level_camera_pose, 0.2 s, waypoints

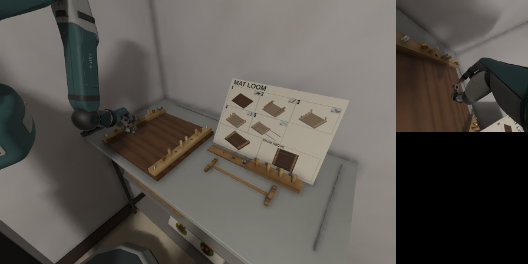R -298 414 657, 37 87 33, -3 -34 94, 19, tips 15 23 124, 15 70 126, 7 44 66. Base. Camera 526, -2 57 82, 100 4 0
R426603414537587533497466594019t500500500i500500500m500500500 B500500500

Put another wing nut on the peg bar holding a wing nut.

R411604417530591527484477596004t501506499i501494499
